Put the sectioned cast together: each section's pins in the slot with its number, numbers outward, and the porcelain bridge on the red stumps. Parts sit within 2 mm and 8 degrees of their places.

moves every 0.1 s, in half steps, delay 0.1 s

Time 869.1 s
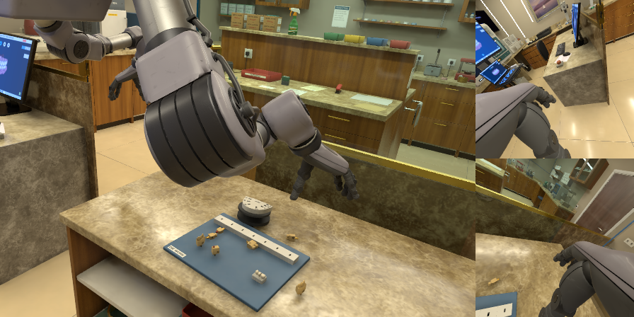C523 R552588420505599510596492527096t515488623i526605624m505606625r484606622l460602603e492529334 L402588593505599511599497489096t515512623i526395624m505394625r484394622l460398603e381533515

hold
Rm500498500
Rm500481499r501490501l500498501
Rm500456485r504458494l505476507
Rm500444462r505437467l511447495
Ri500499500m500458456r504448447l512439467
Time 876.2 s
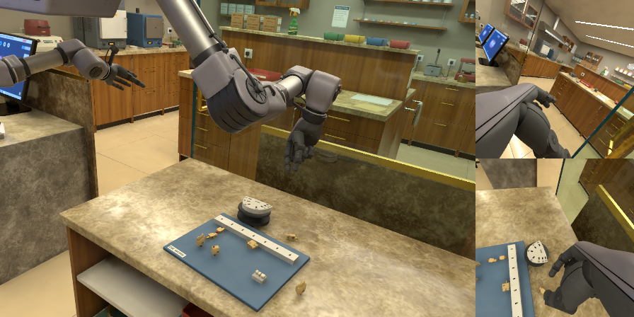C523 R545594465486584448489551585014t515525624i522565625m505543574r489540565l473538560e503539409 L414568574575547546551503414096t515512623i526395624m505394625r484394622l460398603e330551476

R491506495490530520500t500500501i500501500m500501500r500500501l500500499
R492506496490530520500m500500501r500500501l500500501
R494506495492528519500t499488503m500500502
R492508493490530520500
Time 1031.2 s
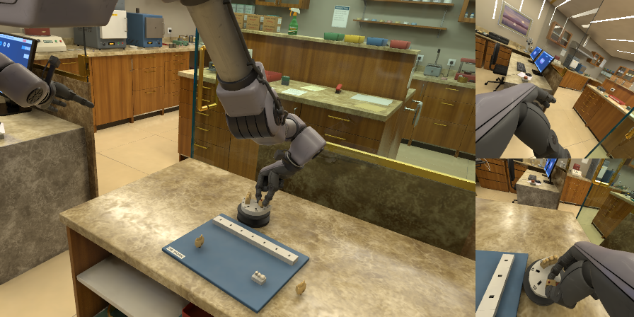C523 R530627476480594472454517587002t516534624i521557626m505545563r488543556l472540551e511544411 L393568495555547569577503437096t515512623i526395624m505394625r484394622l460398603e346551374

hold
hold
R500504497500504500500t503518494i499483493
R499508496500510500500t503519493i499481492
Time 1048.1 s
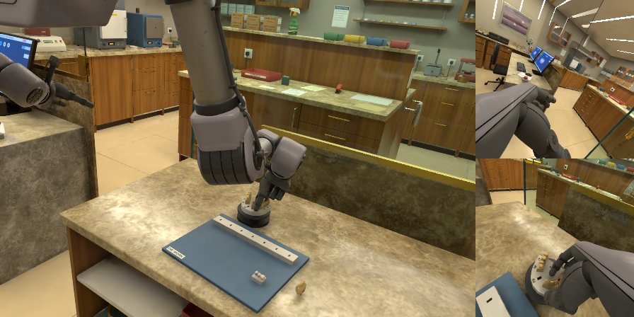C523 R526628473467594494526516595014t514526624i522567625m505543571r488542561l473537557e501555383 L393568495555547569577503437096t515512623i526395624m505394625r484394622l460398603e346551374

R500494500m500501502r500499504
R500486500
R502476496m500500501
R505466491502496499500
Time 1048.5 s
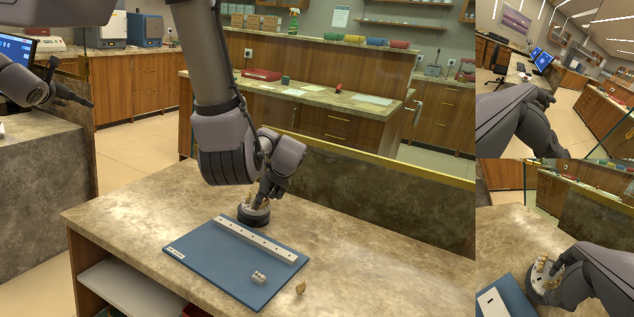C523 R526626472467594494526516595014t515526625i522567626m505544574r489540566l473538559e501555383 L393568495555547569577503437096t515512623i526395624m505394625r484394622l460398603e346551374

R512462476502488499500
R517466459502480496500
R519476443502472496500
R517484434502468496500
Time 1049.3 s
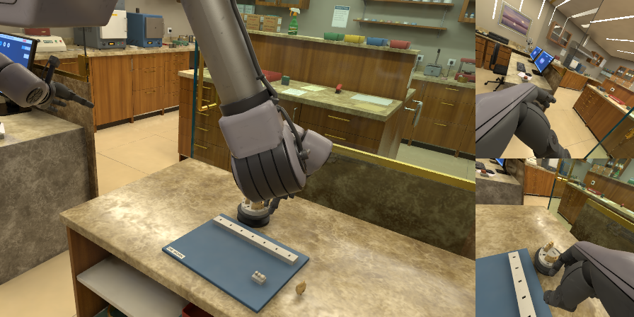C523 R533618452476596486494513599014t515526625i522567626m505544574r489540566l473538559e515550364 L393568495555547569577503437096t515512623i526395624m505394625r484394622l460398603e346551374

R530508424497468500500
R535512420498468501500
R538518418497470502500
R539522417496474505500
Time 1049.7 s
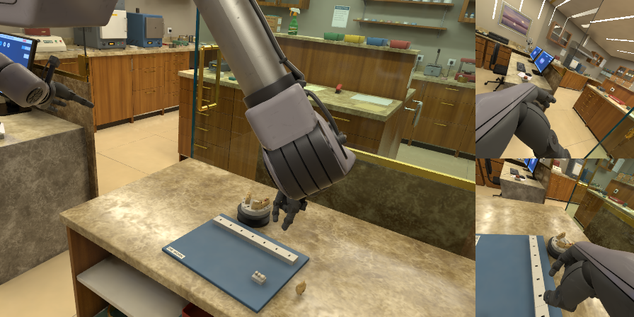C523 R539620436481596480471514595014t515526625i522567626m505544574r489540566l473538559e524542355 L393567495555547569577503437096t515512623i526395624m505394625r484394622l460398603e346551374

R542524420498478507500
R546528419499482508500
R546528425502486509500
R544528429502490509500
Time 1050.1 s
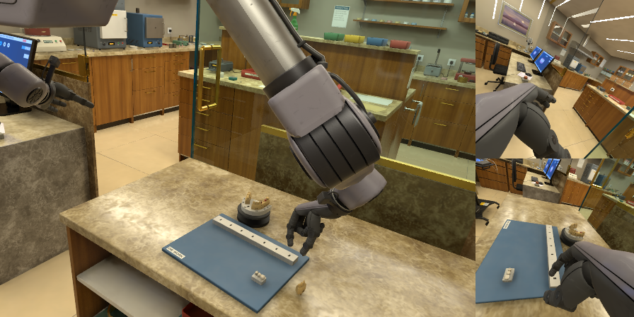C523 R548625419479595476457513589014t515526625i522567626m505544574r489540566l473538559e532535352 L393568495555547569577503437096t515512623i526395624m505394625r484394622l460398603e346551374

R539524440500492507500
R526518458499496506500
R513510477501498504500
R505504491
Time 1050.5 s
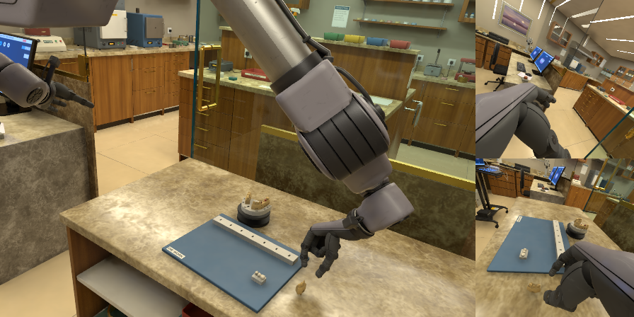C523 R554630408475594476453510588014t515526625i522567626m505544574r489540566l473538559e535533354 L393567495555547569577503437096t515512623i526395624m505394625r484394622l460398603e346551374

hold
hold
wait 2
R496504498
R491508495
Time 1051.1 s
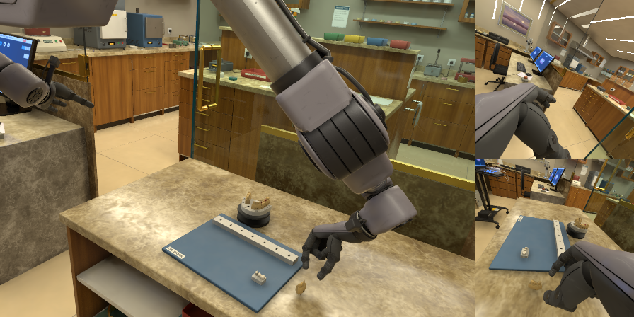C523 R554630407475594477452509587014t515526625i522567626m505544574r489540566l473538559e535533355 L393568495555547569577503437096t515512623i526395624m505394625r484394622l460398603e346551374

R484514489
R480520487
R479526489
R481526489
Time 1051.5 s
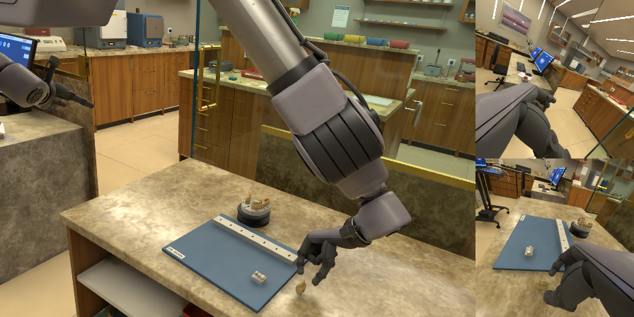C523 R551633405475594477452509587014t515526625i522567626m505544574r489540566l473538559e533535354 L393568495555547569577503437096t515512623i526395624m505394625r484394622l460398603e346551374

R487524493
R492520493
R498516497
R499510498
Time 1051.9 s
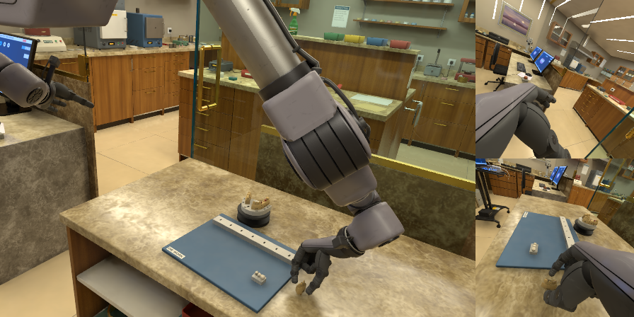C523 R549638404475594477452509587014t515526625i522567626m505544574r489540566l473538559e530537355 L393568495555547569577503437096t515512623i526395624m505394625r484394622l460398603e346551374

R500504500500500497500
hold
R500500500500500500500
R500500500
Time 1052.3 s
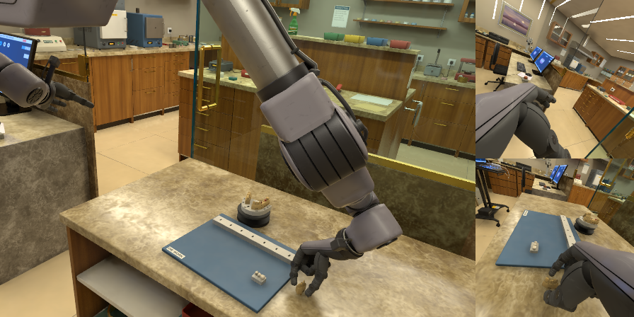C523 R549639403476594477453509588014t515526625i522567626m505544574r489540566l473538559e530538355 L393568495555547569577503437096t515512623i526395624m505394625r484394622l460398603e346551374

hold
hold
Rt501504500i500497500
Rt500507500i499494500
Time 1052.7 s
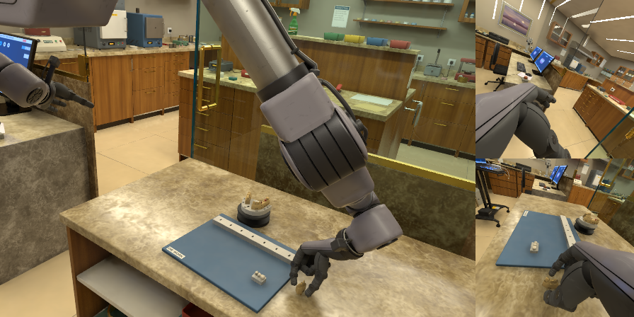C523 R548639404475594477453509588014t515526625i522567626m505544574r489540566l473538559e530538355 L393568495555547569577503437096t515512623i526395624m505394625r484394622l460398603e346551374

Ri499494500
Rt500506500i499494500
Rt500502499i500497499
Rt501507498i500493498m500500499
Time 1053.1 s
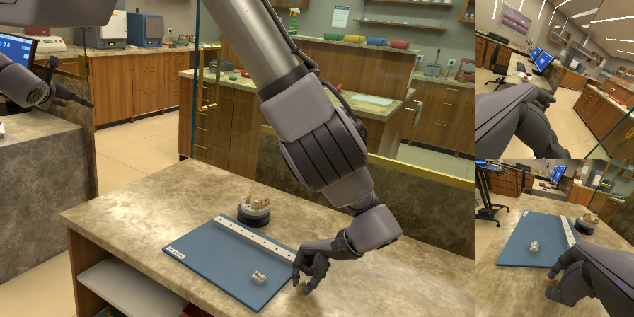C523 R549639404475594477453509588003t515533625i522560626m505544574r489540566l473538559e530538355 L393568495555547569577503437096t515512623i526395624m505394625r484394622l460398603e346551374

Rt501512496i499488496m500500497r500500497l500500498
Rt502517495i499484494
Rt502516495m500500497r500500497l500500497
Rm500500497r500500497
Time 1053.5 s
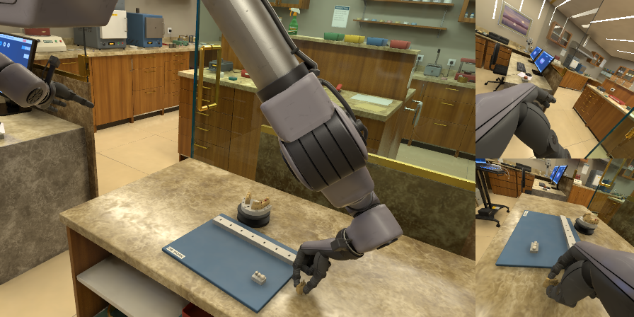C523 R549639404475594477453509588000t514536624i521558625m505544571r489540563l473538557e530538355 L393568495555547569577503437096t515512623i526395624m505394625r484394622l460398603e346551374

Rt504515495i499485494m500500497l500500498
Rm500500497r500500497l500500498
hold
R500496500m500500497r500501497l500501498
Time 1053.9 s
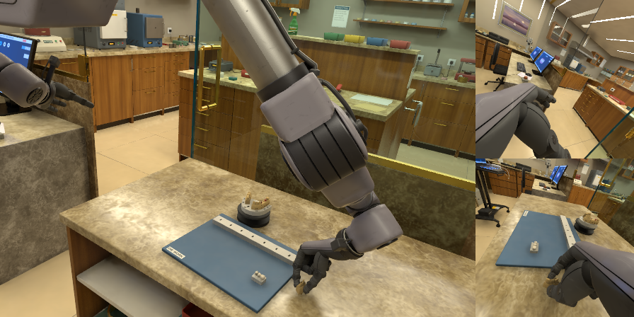C523 R549639404475594477453509588000t513536624i521558625m505544568r489540560l473538555e530538355 L393568495555547569577503437096t515512623i526395624m505394625r484394622l460398603e346551374

R500490500
R500480503499502498500t505515495m500500497r500501498l500501498
R497476510499506498500
R490476520496514498500m500501498r500501498l500501498
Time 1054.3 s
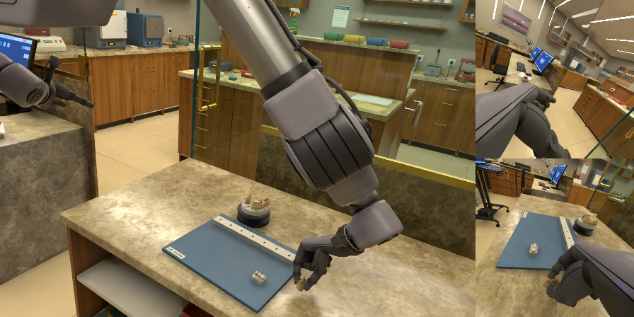C523 R548636404476594477453510588000t514536624i521558625m505544565r488541557l473539553e530537353 L393568495555547569577503437096t515512623i526395624m505394625r484394622l460398603e346551374

R484480532496522498500
R477486545495528496500
R475490552495534496500
R473492556495536496500
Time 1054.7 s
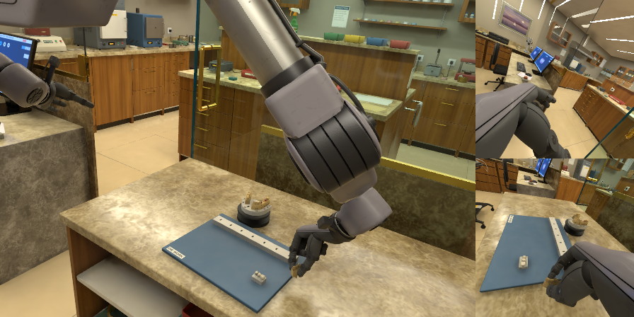C523 R545632411474594477469514594000t514536624i521558625m505545563r488542556l472540551e530535348 L393568495555547569577503437096t515512623i526395624m505394625r484394622l460398603e346551374

R473492554496538495500
R473492551496538495500
R473490551498538497500
R475490549499538498500
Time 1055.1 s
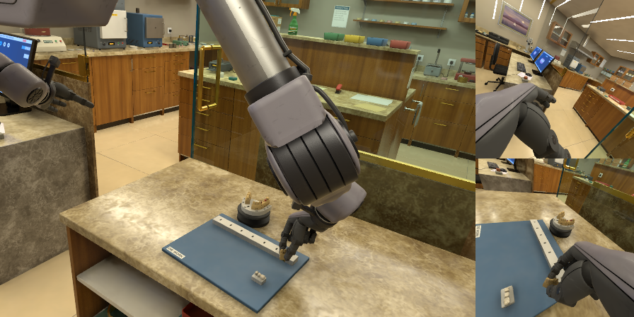C523 R540631422471594481495518598000t514536624i521558625m505545563r488542555l472540551e525539347 L393568495555547569577503437096t515512623i526395624m505394625r484394622l460398603e346551374

R478490547500536497500
R477490543500534497500
R479490541500534497500
R479492541502534499500
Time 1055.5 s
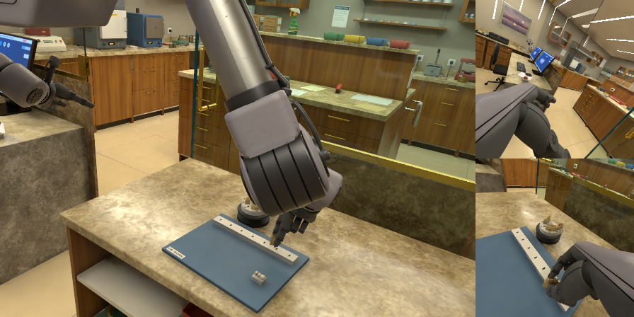C523 R535628432469594489520518596000t514536624i521558625m505545563r488542555l472540551e517544347 L393568495555547569577503437096t515512623i526395624m505394625r484394622l460398603e346551374

R480492540503534498500
R479492539503534498500
R480492536502536499500
R480492536502536499500
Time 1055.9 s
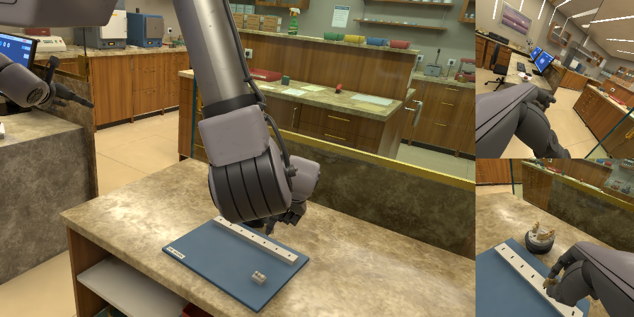C523 R531627441468595498543516589000t514536624i521558625m505545563r488542555l472540551e507549349 L393568495555547569577503437096t515512623i526395624m505394625r484394622l460398603e346551374

R481490537503536498500
R480490536503536498500
R481492535503536498500
R480492536504536499500
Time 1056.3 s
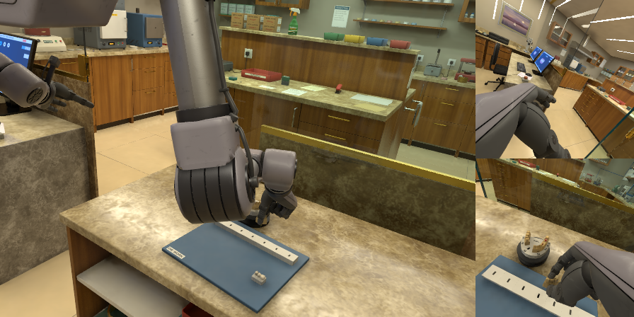C523 R527625449470595508565514575000t514536624i521558625m505545563r488542555l472540551e496554353 L393568495555547569577503437096t515512623i526395624m505394625r484394622l460398603e346551374

R480490536504536499500
R480490536504536499500
R481492535503536498500
R481492535503536498500
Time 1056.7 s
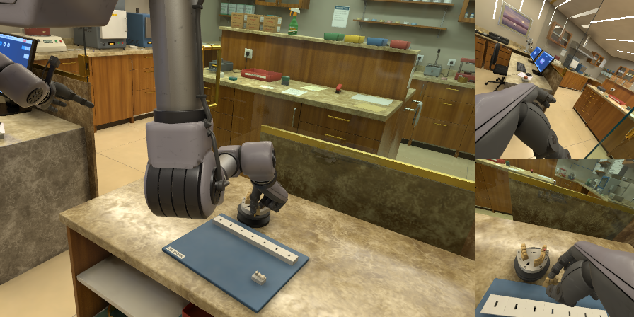C523 R524622457474595518582512556000t514536624i521558625m505545563r488542555l472540551e485557359 L393568495555547569577503437096t515512623i526395624m505394625r484394622l460398603e346551374

R480492533504538499500
R480492533504536499500
R482492529504532499500t506515495m500500499r500501500l500501500
R487494523503522498500
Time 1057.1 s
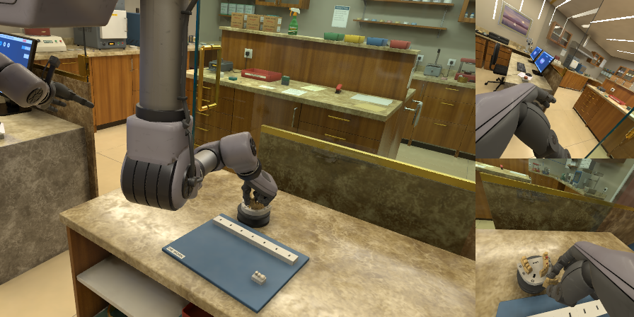C523 R520621464481594526594510533000t514536624i521558625m505545563r488542555l472540551e475559368 L393568495555547569577503437096t515512623i526395624m505394625r484394622l460398603e346551374

R491496515502516499500
hold
hold
hold
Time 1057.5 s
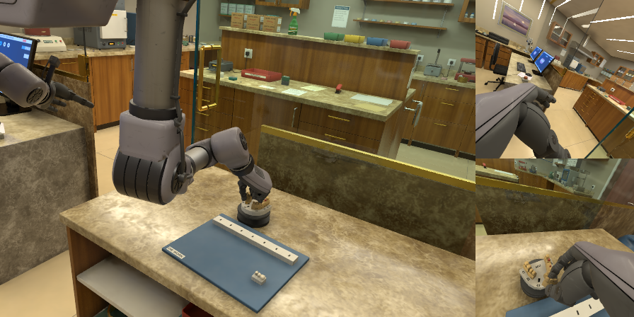C523 R518620467484594529597509524001t516535624i521558625m505545562r488543555l472540551e471559372 L393568495555547569577503437096t515512623i526395624m505394625r484394622l460398603e346551374

hold
Rt503516495
hold
hold
R501500512500498500500
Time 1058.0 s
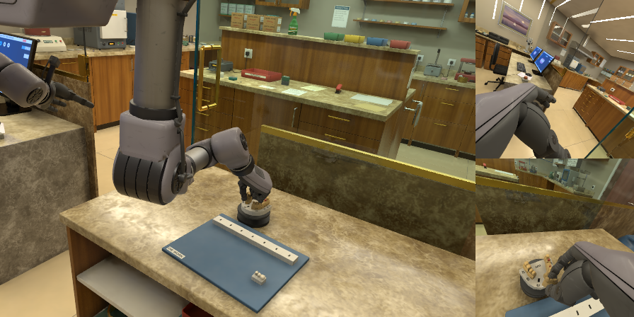C523 R518620466484594529597509524001t516536624i521558625m505545562r488543555l472540551e471559372 L393568495555547569577503437096t515512623i526395624m505394625r484394622l460398603e346551374

R503502523501494502500
R503504533500492503500
R503510530500490503500
R501514522
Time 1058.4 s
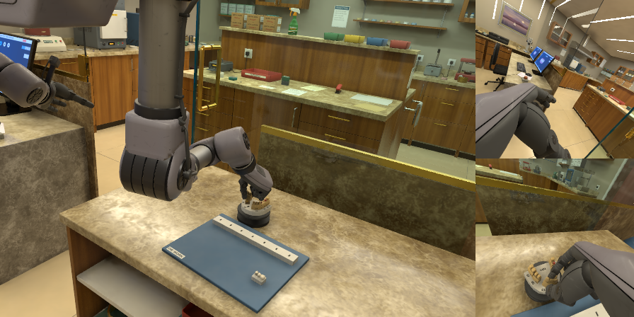C523 R519621470482594529596510528001t516536624i521558625m505545562r488543555l472540551e472559375 L393568495555547569577503437096t515512623i526395624m505394625r484394622l460398603e346551374

R500520507
R502520503t503515494
R505516504
R508510504
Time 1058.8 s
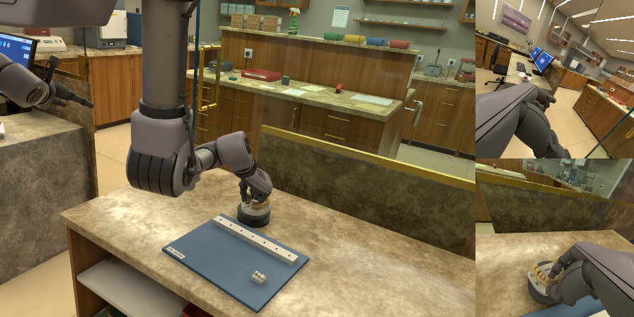C523 R519625473480594528595511530001t515536624i521558625m505545562r488543555l472540551e474559378 L393568495555547569577503437096t515512623i526395624m505394625r484394622l460398603e346551374

R504508502
R503508500
R501508502
R500506500
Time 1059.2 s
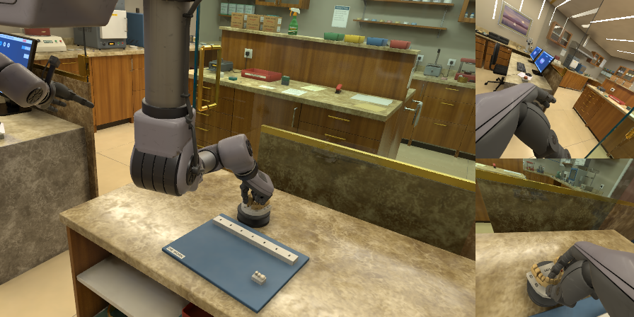C523 R520626474480594528595511530001t515536624i521558625m505545562r488543555l472540551e475559379 L393568495555547569577503437096t515512623i526395624m505394625r484394622l460398603e346551374

R500506500
hold
hold
hold
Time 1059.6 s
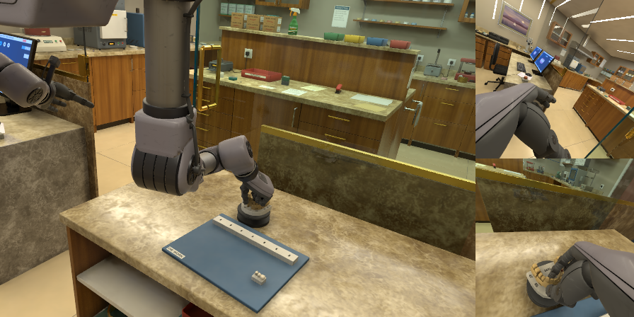C523 R520627474480594529595510530001t515536624i521558625m505545562r488543555l472540551e475559379 L393568495555547569577503437096t515512623i526395624m505394625r484394622l460398603e346551374

R497504500498506501500t503518494i499481492
R496504498498512501500t504525490i498474487m500500501
R496506498500514500500t504526489i498473486
R496510495500514500500t505526489
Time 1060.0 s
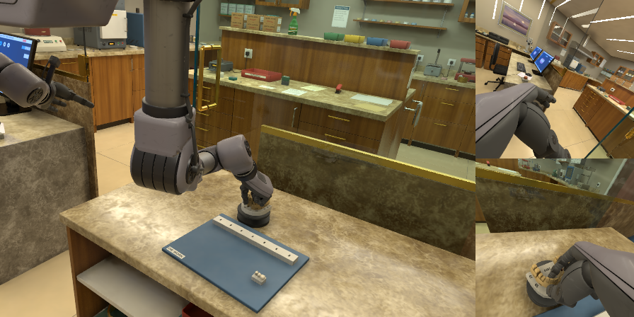C523 R520627474482594529596511525000t514536624i521558625m505545563r488543555l472540551e475559380 L393568495555547569577503437096t515512623i526395624m505394625r484394622l460398603e346551374

R496514495
R495516494
R495518491
R495520491
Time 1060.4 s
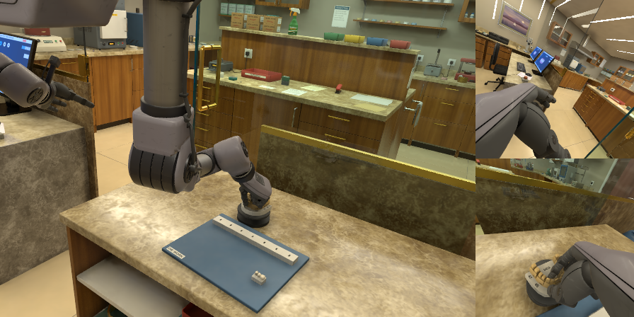C523 R520628474483594531597511521000t513537624i521557625m505545563r488543555l472540551e474559381 L393567495555547569577503437096t515512623i526395624m505394625r484394622l460398603e346551374

R494520489
R494518489
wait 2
R495514491
R497510492
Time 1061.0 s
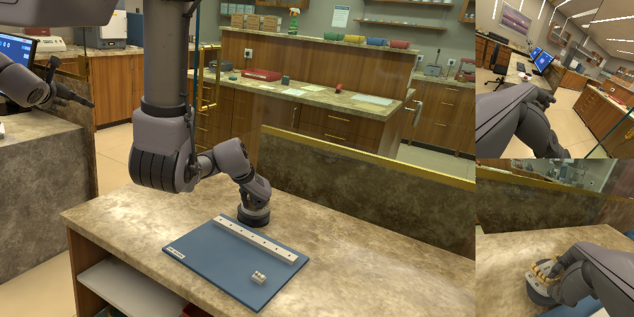C523 R520629474483594531597510521000t513537624i521557625m505545563r488543555l472540551e474559381 L393568495555547569577503437096t515512623i526395624m505394625r484394622l460398603e346551374

R496504495
R498500497
R499496498t508525489m500500499
R500494500
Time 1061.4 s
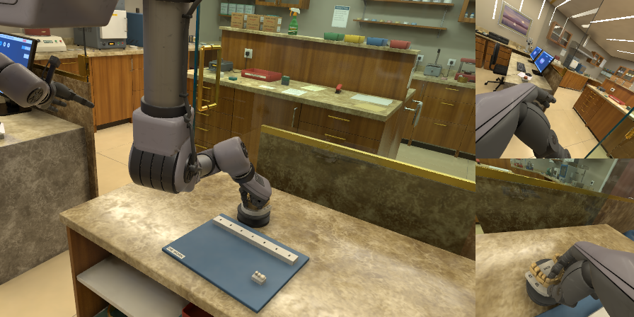C523 R520629474483594530597511521000t513537624i521557625m505545563r488543555l472540551e474559381 L393568495555547569577503437096t515512623i526395624m505394625r484394622l460398603e346551374

hold
Rt508525490i498475487
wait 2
Rt504512496i499487495
Rt500500499i500499500
Rt500499500i500501500
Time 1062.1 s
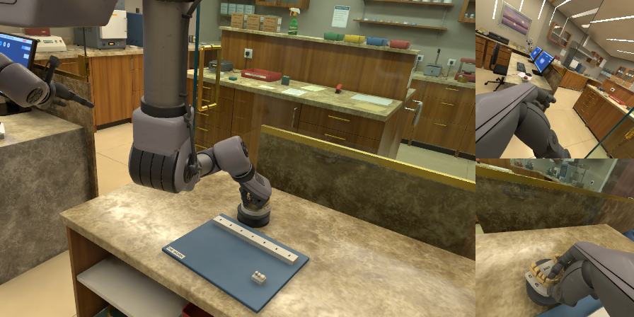C523 R520629474483594530597511521000t513536624i521558625m505545562r488543555l472540551e474559381 L393567495555547569577503437096t515512623i526395624m505394625r484394622l460398603e346551374

hold
Rt501500500i500500499
Rt501499500i500501500
Rt501495500i501505500m500500501
Rt501492500i500507500m500499505r500498505l500498504
Rt501494500i500505500m500498507r500499505l501497505
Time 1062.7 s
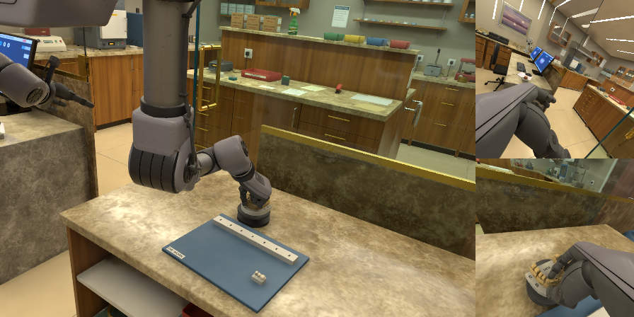C523 R520628474483594530597511521005t513533624i522561626m505545562r488543555l472540551e474559381 L393568495555547569577503437096t515512623i526395624m505394625r484394622l460398603e346551374

Rt501497500i500502500m500498508r500499505l501498506
Rt501500500m500500506r500499505l500499504
Rm500501505r500499505l500500503
R500496500r500499504l500500502
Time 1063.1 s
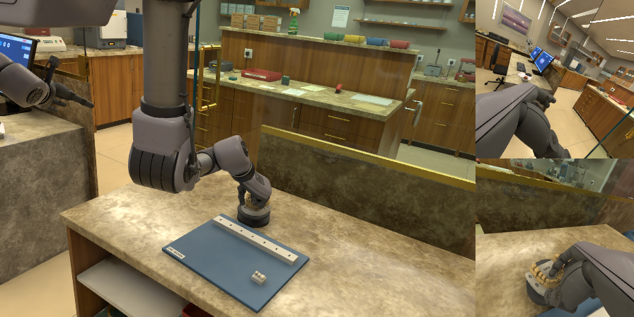C523 R520628474483594530597511521012t514527624i522566625m505543571r488542562l473538557e474559381 L393568495555547569577503437096t515512623i526395624m505394625r484394622l460398603e346551374

R499488498
R500478497r500499501
R502470496
R503470498
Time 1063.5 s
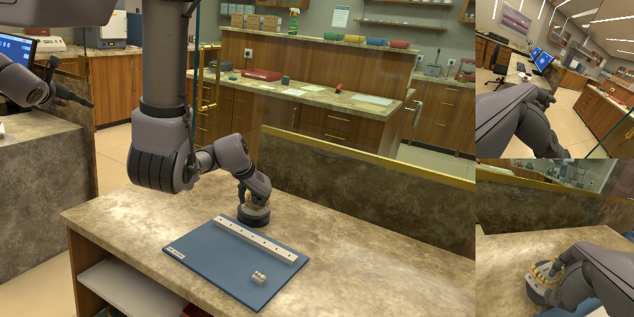C523 R520626474483594530597511521012t515528624i522566625m505544574r489540566l473538559e473559380 L393568495555547569577503437096t515512623i526395624m505394625r484394622l460398603e346551374

R502476499
R502486499
R500494500
hold
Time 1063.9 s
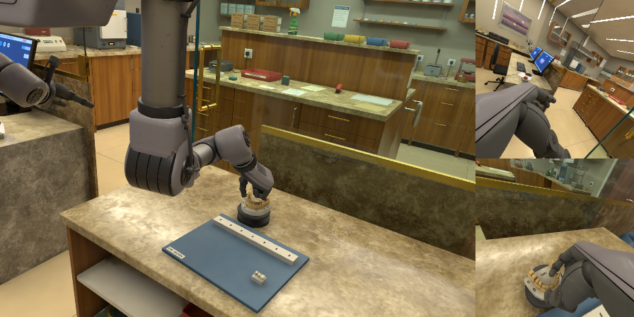C523 R520621473483594530597511521012t515528624i522566625m505544574r489540566l473538559e473559379 L393568495555547569577503437096t515512623i526395624m505394625r484394622l460398603e346551374

hold
hold
R500500500499496498500t500503500i500497500
R500500503499492498500t500504500i499496500
R499498506497482500500t500504500i499496500
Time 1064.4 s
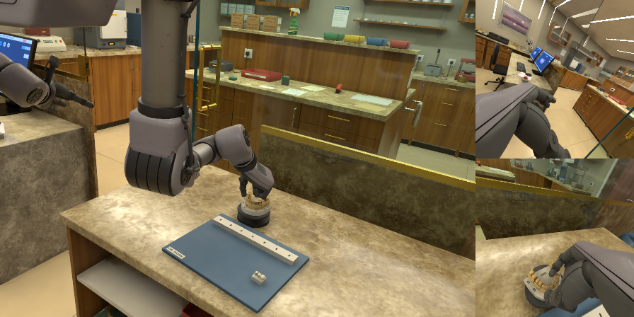C523 R520621473483594530597511522011t515528624i522565625m505544574r489540566l473538559e473559379 L393568495555547569577503437096t515512623i526395624m505394625r484394622l460398603e346551374

R499496508497474500500t500504500i499495500
R500494510496470498500t500503500i499495500
R500494510496468498500t500503500i499495500
R501494512498466497500t500503500i499495500
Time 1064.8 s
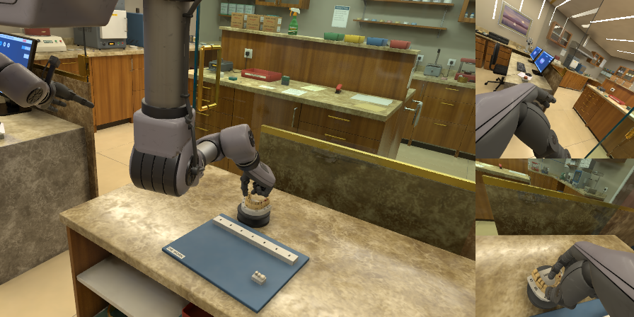C523 R520620474479595524592511537003t515533624i522559626m505544574r489540566l473538559e475559379 L393568495555547569577503437096t515512623i526395624m505394625r484394622l460398603e346551374

R501496512498464497500t500503500i499495500
R500498510496464498500t500504500i499495500
R500496510496466498500t500504500i500495499
R501496512498466497500t500504500
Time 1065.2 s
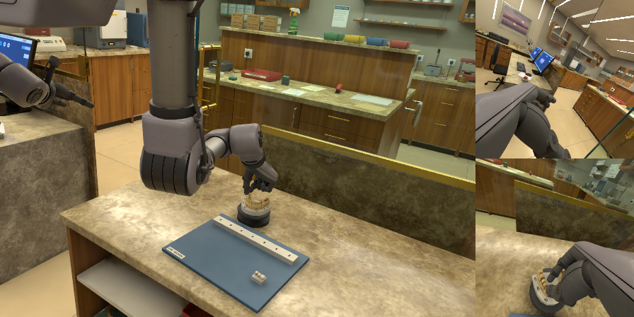C523 R520619476476596516581510558000t515537624i521553626m505544574r489540566l473538559e479559380 L393568495555547569577503437096t515512623i526395624m505394625r484394622l460398603e346551374

R500498510498466497500t500504500i500498500
R499498511498464497500t500504500
R500498510498466497500t501502499i500497499
R500498510498466497500t501508497i499490496m500500499r500500499l500500499
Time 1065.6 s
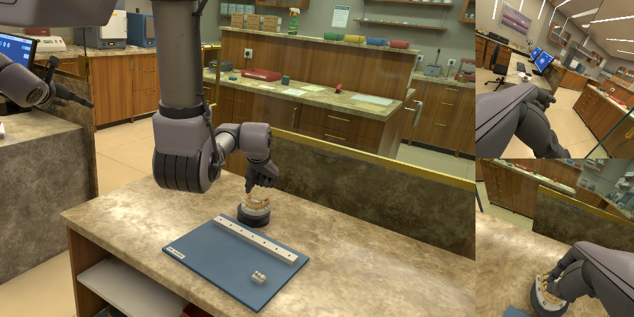C523 R520619478475596509566510574000t515540624i521552626m505544574r489540566l473538559e484559381 L393568495555547569577503437096t515512623i526395624m505394625r484394622l460398603e346551374

R499498508496466498500t501508497m500500497r500500497l500500497
R500498510498466497500t501505499i500495499
R500498510499466498500m500500497r500500497
R499500508499464498500m500500497r500501497l500501498
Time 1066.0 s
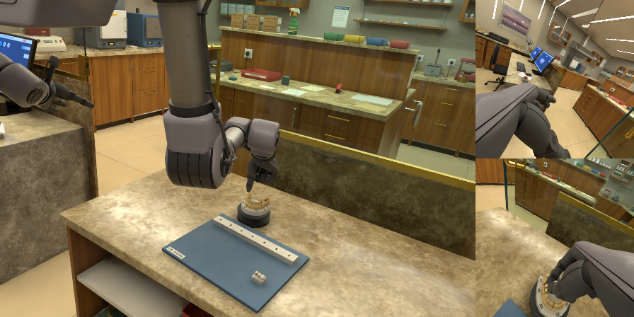C523 R520618480476597501544510589000t514541624i521550625m505544572r489540563l473538557e488558384 L393568495555547569577503437096t515512623i526395624m505394625r484394622l460398603e346551374

R500498510499464498500t501504499m500500497
R499498508499466498500
R499498508499466498500i500496498
R500498507500464497500
